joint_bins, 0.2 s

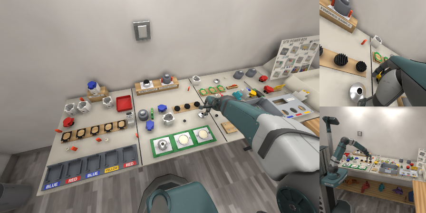R joints -62 25 102 16 0, 326 535 72, 0 0 -100, 47 88 0, 42, tips 15 7 124, 15 85 126, 6 44 74. Torso joints 492. Base. Head 76 55. Camera -43 243 633, 14 56 -82, 97 -24 0

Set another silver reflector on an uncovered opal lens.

128 133 132 119 128 113 128 128 128 128 128 128 128 128 128 128 128 128 128 128 128
